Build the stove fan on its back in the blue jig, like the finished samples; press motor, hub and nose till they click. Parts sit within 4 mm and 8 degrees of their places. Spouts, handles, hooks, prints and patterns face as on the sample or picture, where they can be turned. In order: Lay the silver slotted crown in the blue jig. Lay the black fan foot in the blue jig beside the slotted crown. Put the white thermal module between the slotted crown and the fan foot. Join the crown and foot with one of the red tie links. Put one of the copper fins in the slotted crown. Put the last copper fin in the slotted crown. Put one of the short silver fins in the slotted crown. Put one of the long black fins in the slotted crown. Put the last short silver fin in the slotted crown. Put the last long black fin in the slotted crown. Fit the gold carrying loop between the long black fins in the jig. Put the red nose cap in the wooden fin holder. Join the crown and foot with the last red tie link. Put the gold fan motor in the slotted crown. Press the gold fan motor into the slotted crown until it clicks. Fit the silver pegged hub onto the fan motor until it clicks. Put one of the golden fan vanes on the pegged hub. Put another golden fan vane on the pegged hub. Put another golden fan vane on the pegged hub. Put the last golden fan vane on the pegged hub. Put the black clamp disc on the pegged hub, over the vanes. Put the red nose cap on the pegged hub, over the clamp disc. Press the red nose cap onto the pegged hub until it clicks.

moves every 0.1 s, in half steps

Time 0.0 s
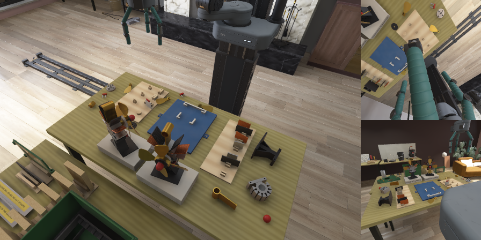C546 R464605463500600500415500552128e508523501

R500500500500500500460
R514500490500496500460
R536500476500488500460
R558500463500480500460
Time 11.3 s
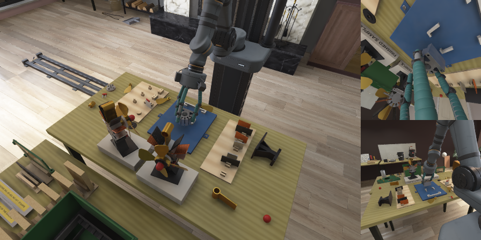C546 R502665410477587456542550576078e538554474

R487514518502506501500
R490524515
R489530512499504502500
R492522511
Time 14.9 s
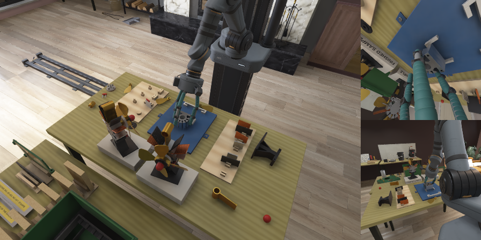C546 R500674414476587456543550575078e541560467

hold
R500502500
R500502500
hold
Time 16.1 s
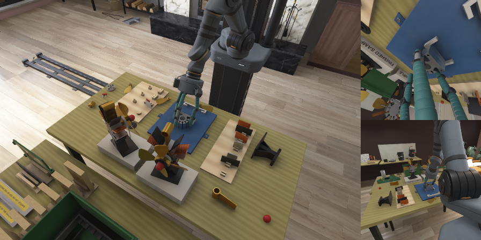C546 R501675414476587456543550575079e541561467

hold
hold
hold
hold
hold
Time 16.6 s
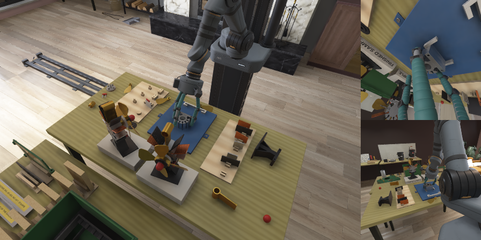C546 R500675414476587457544549575091e541560467

hold
R501472498
R501448498
R503454500
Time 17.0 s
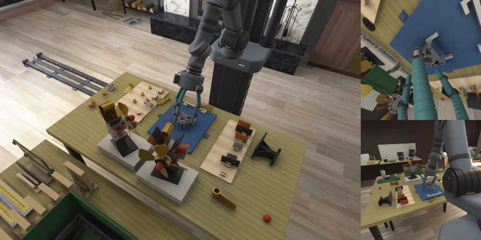C546 R501668413476587457543550575091e541556470

R508478499
R513490495503498500500
R510490490
R504488491e476496517
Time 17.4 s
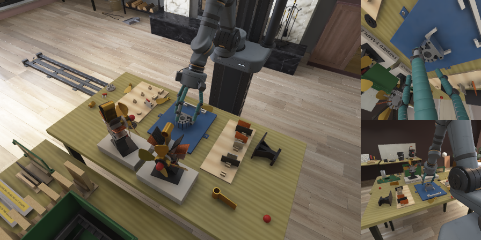C546 R503665412476587458543548576091e540554474

R510490497501498498500e470498525
R516490499e479498527
R517490497501496498500e490500518
R518492495e495500511
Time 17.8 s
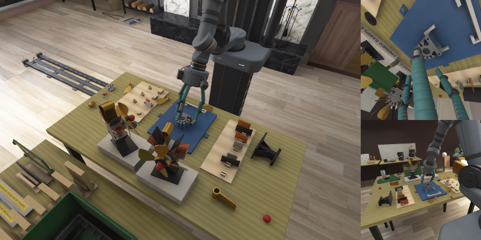C546 R505663412477588459542547577091e536553478

R518494495503498500500
R513492495503498500500
R513492495
R530490489504496498500
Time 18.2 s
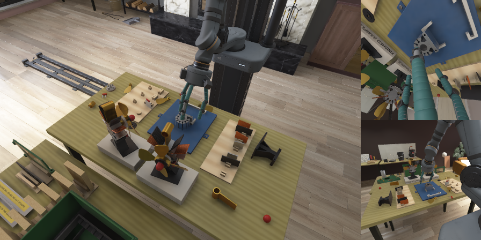C546 R509661411477589460542546579091e536553480

R564490474512492496500
R593492465518490495469
R605494459518488495500
R604494460516488494500
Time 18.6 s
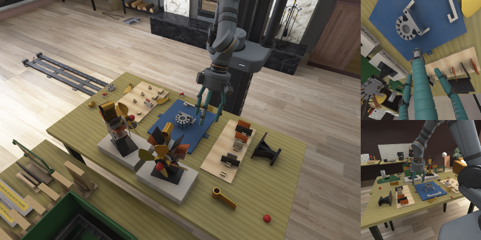C546 R529659403483594470536534587082e544554474

R600496462516488494500
R598496461516488494500
R601496461516486494500
R601496461516486494500
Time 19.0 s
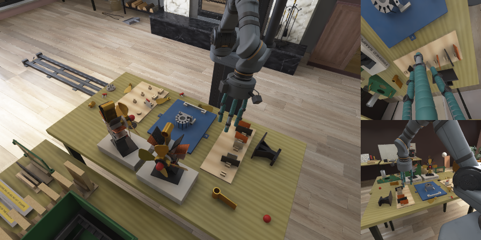C546 R551658394490598481528521594060e554558462

R600496462515488493500
R598496461515488493500
R598498461515488493500
R598504461515488493500
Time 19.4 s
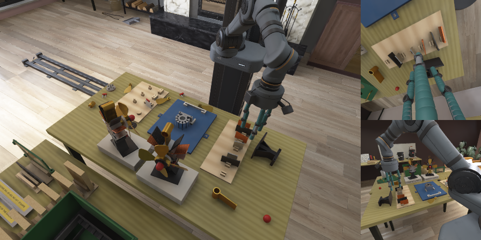C546 R572658386496600493520508598060e566566449

R594512463513488492500
R575524470510490492500
R547538479
R521538488501498498500
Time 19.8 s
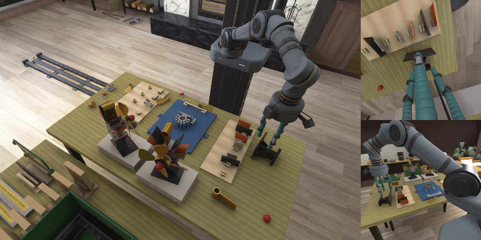C546 R587664380500600500515500599060e576578438

R505518496
hold
R500498500
R500500500
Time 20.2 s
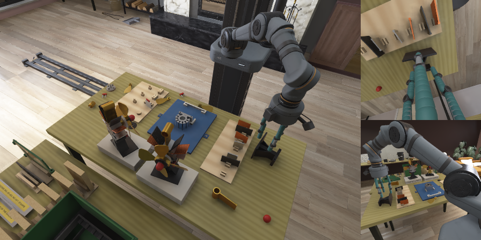C546 R587665380500600499514501599060e576579437

R498508503
R493524507
R490538508500500497500
R495548504
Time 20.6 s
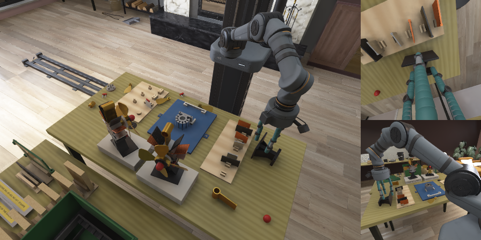C546 R585671381501600499515500599060e575579437

R497552500
R503552500
R501540498
R500518500
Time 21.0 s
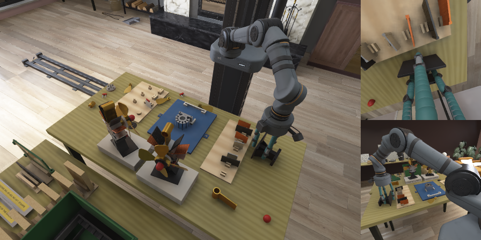C546 R586681381501600500514500599060e575583435

hold
R500498500
hold
R498500499500500500473
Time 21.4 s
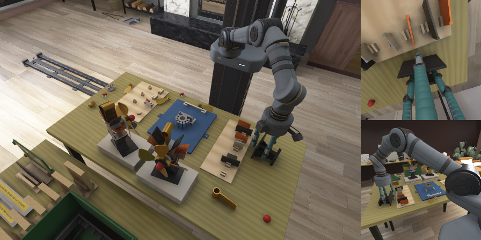C546 R586681381501600499514501599060e575584435

R500502500
hold
R500500500
R500498500
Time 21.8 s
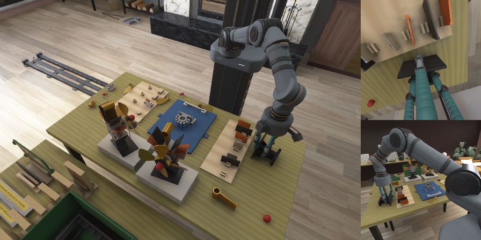C546 R586681381501600499514501599044e575584435

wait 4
R500496500
hold
hold
R500468500
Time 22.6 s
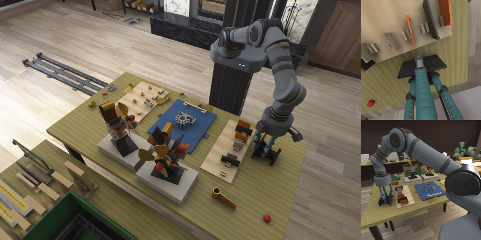C546 R586681381501600499514500599044e575584435

R499440502
R489424509497506500500
R474420523499516502500
R450434543500530500500
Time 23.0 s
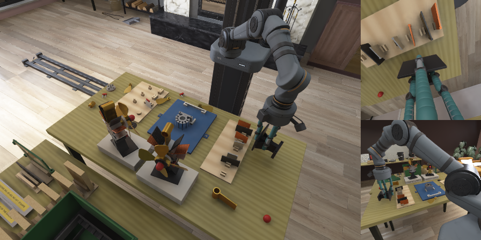C546 R583667383500600499520501598044e573576440

R428456557501542498500
R415476570501548498500e435452557
R411484575501550498500
R412488577501552498500
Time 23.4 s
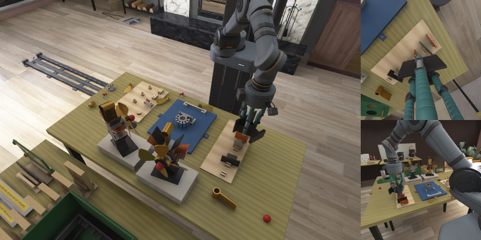C546 R566662397501600498552501585044e560564453

R411488575503552500500
R411490575503552500500
R410490573503552500500
R410490576502552501500
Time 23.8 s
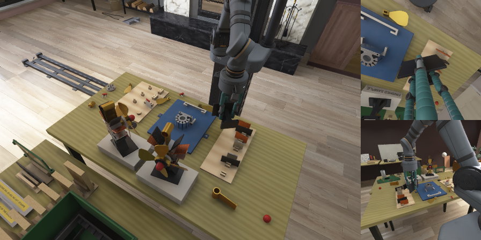C546 R546660414501600499582500558044e549557466

R411490575502552501500
R411492575500552500500
R412494573500552500500
R419504567502548501500
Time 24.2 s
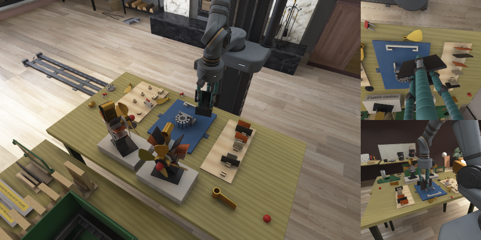C546 R527659430501600498598499521044e540552479

R430516558502542501500
R454530538502526501500
R476536520500512500500
R494522505500504500500
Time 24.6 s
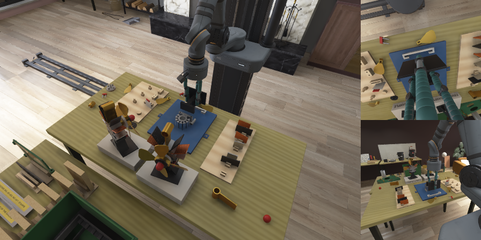C546 R515666439501600499600499499044e533553481

hold
hold
R502496501499500502500
hold
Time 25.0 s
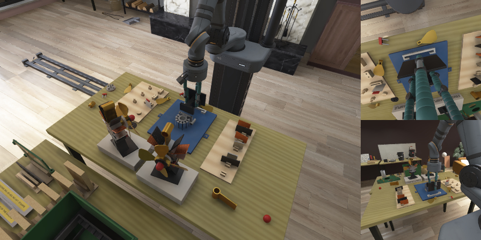C546 R515667440501600499600499498044e533553480

hold
R502510501
R503524502
R504532501
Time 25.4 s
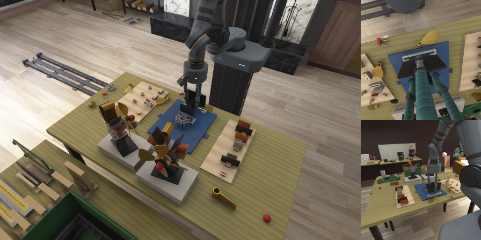C546 R516670440500600499600500498044e533554478

R501528498
R500518500
R499508502
hold
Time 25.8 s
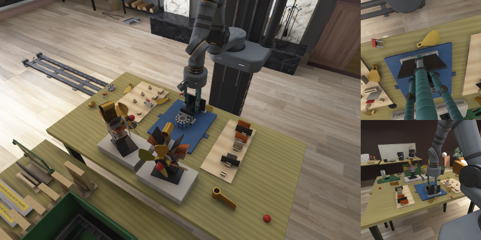C546 R516675440500600500600500498044e531556475

R502498501500500500500
hold
hold
R500504500
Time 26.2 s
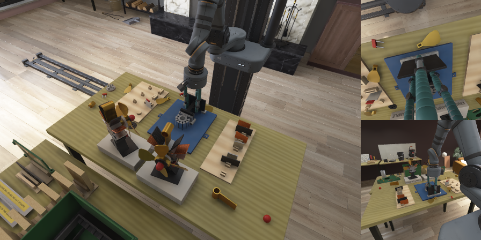C546 R516676440500600500600500498044e531556474

R500512500
hold
R500498500
hold
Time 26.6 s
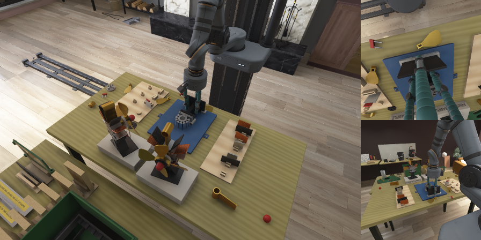C546 R516678440500600500600500498044e531557473

hold
R500500500500500500512
hold
hold
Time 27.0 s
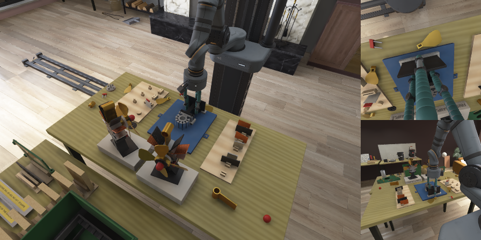C546 R516678439500600500600500498047e531557473

hold
hold
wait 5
R500502500
hold
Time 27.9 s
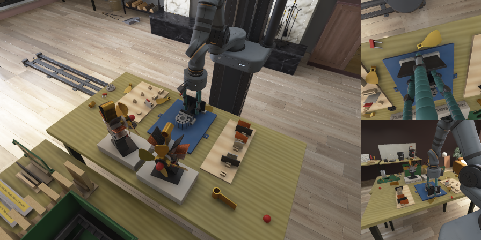C546 R516678440500600500600500498056e531557473

hold
hold
R500472500
R500442500
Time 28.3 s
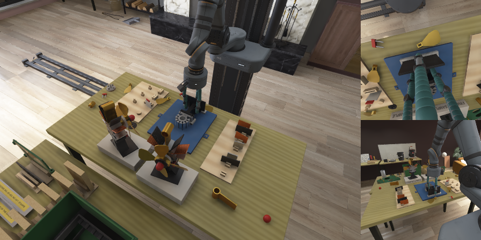C546 R516674439500600500600500498056e531556474

R499416502
R495402504500498500500e516476560
R473404503500488500500e501484554
R445416508502476501500
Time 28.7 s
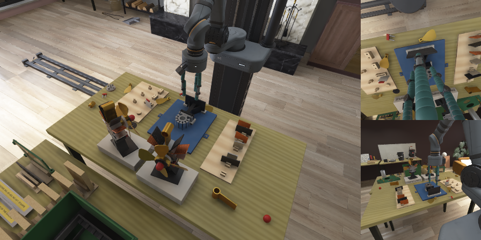C546 R512654440500600499600500505056e534551486

R416444512503464500500
R398474514501454498465
R386492516501450498500
R385500517500450500500
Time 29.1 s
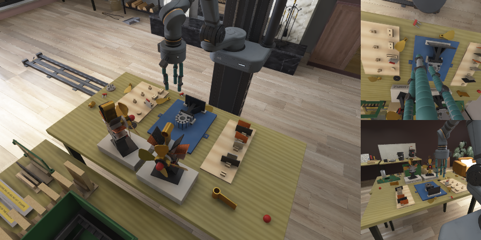C546 R490648443501600500592499538044e524553488

R389506515500450500500
R392510515499452502500
R400522513499456502500
R416538512499462502500
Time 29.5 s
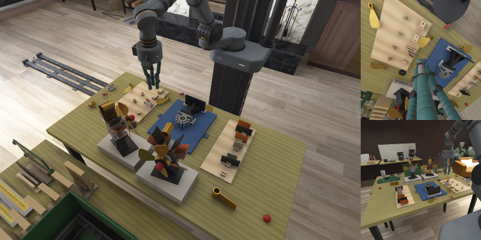C546 R467652447501600500574499567021e509560487

R444556507499474502500
R469568503499486502500
R486564500
R496552499499498502500
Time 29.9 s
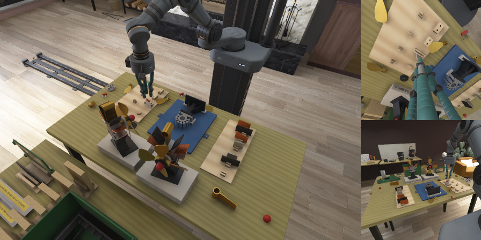C546 R461666448501600500567499574021e500567484

R500530500
hold
hold
hold
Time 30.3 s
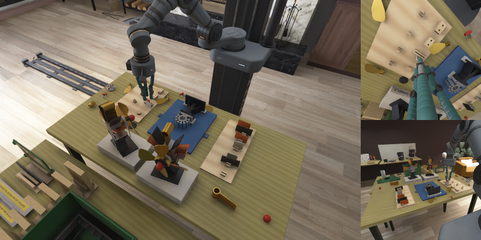C546 R461668448501600500567500574021e500568483

R503512502502502501500
R504522505502506501500
R503526502
R500524500
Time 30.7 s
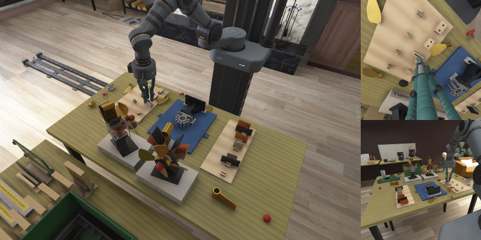C546 R461673448500600501569499572021e499569482

R500514500
hold
R500500500
hold
R500500500500500500479
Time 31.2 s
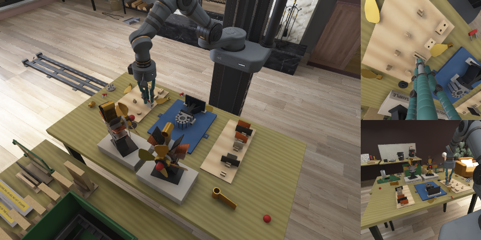C546 R461674448500600501569499572021e499569482

R500500500
R500502500
hold
R500498500
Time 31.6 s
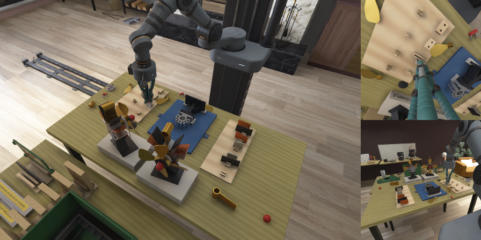C546 R461674448500600501569499572010e499569482

hold
hold
hold
R501474498
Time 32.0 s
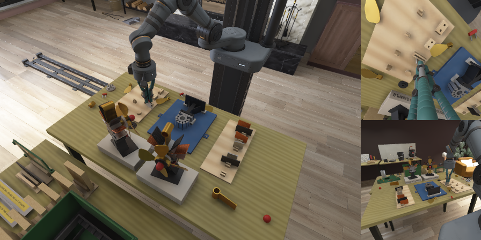C546 R462673448500600501569499572009e499569482

R507450497
R527442490500496500500
R550448477500492500500
R572462467500490500500
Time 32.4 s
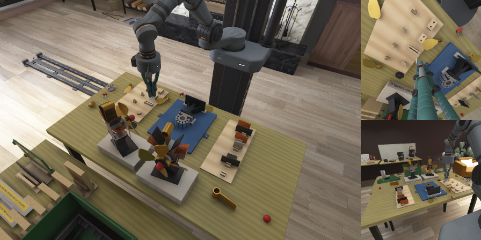C546 R469661445500600500566501575009e505564484

R584474461500490500500
R586480460501488498500e547484489
R589484460501488498500e545488488
R586488460501488498500e545488485
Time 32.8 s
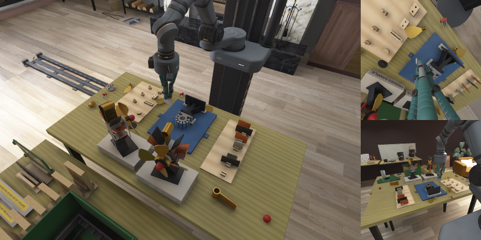C546 R488657436499600500559500581009e517559481

R588490459500488500500e544490482
R586498460500488500500
R577506463498490499500
R553520476500494497500
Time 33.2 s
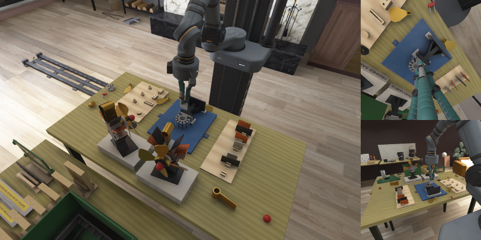C546 R506657427499600500552501585009e526557477

R528532488501496498500
R511524495
hold
hold
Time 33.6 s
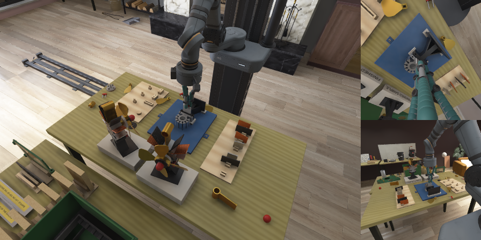C546 R508661426500600501551500586009e527559474

hold
hold
hold
R498506499498500499500
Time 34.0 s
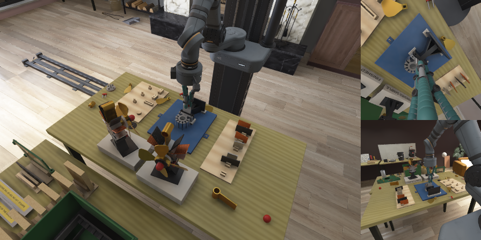C546 R508661426500600500551500586009e527559474

R498512499
R498512499
R500508500
R500504500
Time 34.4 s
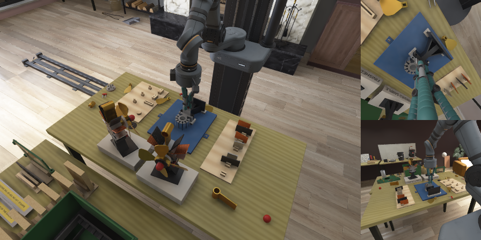C546 R508664426500600500551500586009e526559474

hold
hold
R500514500
R500526500
R500530500
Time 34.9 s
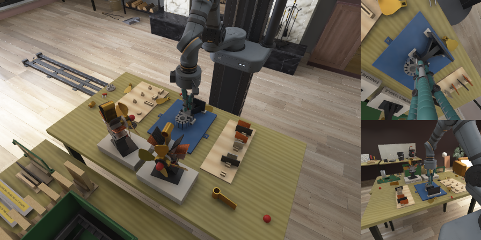C546 R508667426500600500552500586009e526560472

R500528500
R500522500
R500516500
R500510500
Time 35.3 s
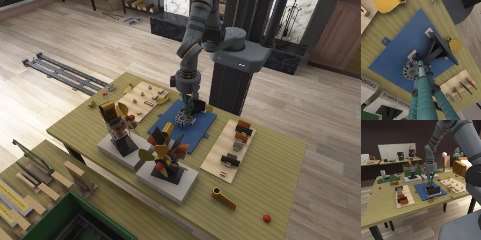C546 R508672426500600500552500586009e525562470

hold
hold
R500500500500500500510
R500500500500500500508
